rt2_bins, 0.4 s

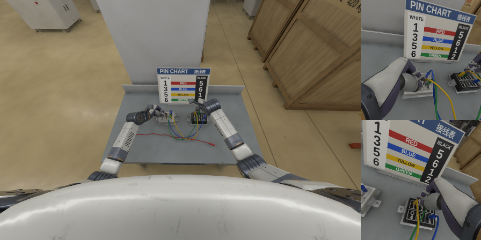R 607 -107 90, 5 27 -96, 98 -18 0, 0, tips 13 40 126, 17 54 126, 7 44 66, -10 42 58, -22 41 52. L 576 101 91, 7 -72 -69, -99 -16 7, 0, tips 13 -37 125, 16 -53 126, 7 -44 68, -10 -41 60, -21 -40 55. Base. Head 0 58. Camera 118 1 750, 53 0 -85, 0 -100 0

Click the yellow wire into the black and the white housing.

0 128 128 128 128 128 128 255 128 128 128 128 128 128 128 128 128 128 128 128 128 128 128 133 131 127 187 130 128 255 128 128 128 128 128 128 128 128 128 128 128 128 128 128 128 128 128 128 128 128
